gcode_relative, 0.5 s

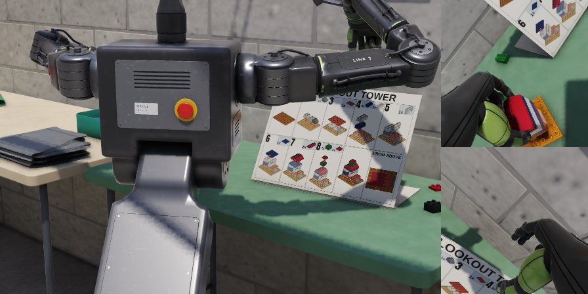R 448 -408 334, 1 0 -100, 92 -39 1, 73, tips 15 3 125, 23 91 125, 6 91 125, -10 41 66, -22 39 59. L 423 43 95, 3 1 -100, -63 78 -1, 39, tips 14 -9 124, 13 -80 125, 6 -45 63, -10 -43 56, -22 -42 51. Base. Camera -1362 -353 564, 95 17 -25, 17 -98 -1

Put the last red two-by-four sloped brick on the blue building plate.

T1 G91 G1 X-0.7 Y0.0 Z0.3 A0.0 B0.0 C0.0 S73.6
T2 G91 G1 X-1.6 Y2.0 Z-10.1 A0.4 B0.2 C0.2 S24.0
